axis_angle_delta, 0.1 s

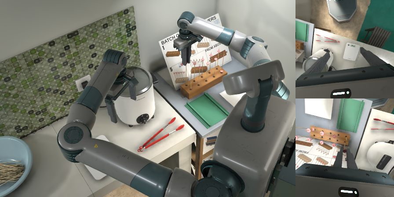R 581 -584 224, 0 0 -100, 36 93 0, 15. L 577 -38 411, 0 0 -100, 0 100 0, 128. Base. Camera -92 690 1518, 41 -54 -74, -85 -53 -8

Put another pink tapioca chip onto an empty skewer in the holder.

right position: 0.0 0.0 -0.4; gripper: 1.0
left position: 0.0 0.0 0.0
base: 0.0 0.0 0.0
